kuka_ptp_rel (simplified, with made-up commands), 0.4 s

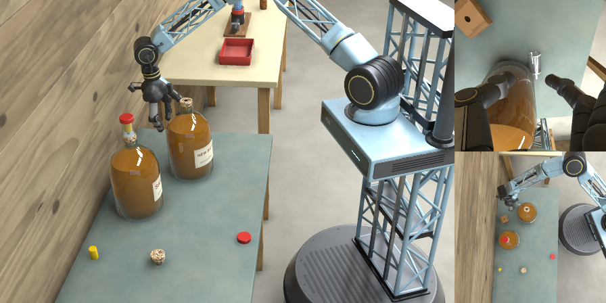R joints 63 58 46 86 135 -64 -62, 655 -418 157, -12 4 -99, -53 -85 3, 49, tips 0 -37 176, 30 123 159, 0 35 178, -30 123 159. Torso joints 481. Camera 864 1389 1254, -20 -80 -57, -96 26 -3

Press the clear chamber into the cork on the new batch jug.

PTP_REL {A1 -4.19, A2 8.89, A3 -3.17, A4 -9.28, A5 -0.22, A6 -9.72, A7 -10.10}
GRIP(48.8)
SET_torso({t1 1.1})
